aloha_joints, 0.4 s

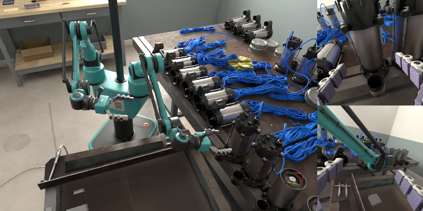R joints -29 36 125 87 76 91, 467 350 296, -26 96 -5, 97 26 0, 116. L joints 42 54 125 -72 89 -90, 362 799 150, -61 72 -31, 76 65 0, 110. Torso joints 16. Camera 1182 759 1031, -70 -27 -66, -37 93 2
[0.729, 0.935, 2.188, -1.251, 1.546, -1.577, 0.95, -0.510, 0.622, 2.185, 1.519, 1.322, 1.585, 1.00, 0.016]

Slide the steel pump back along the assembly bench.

done
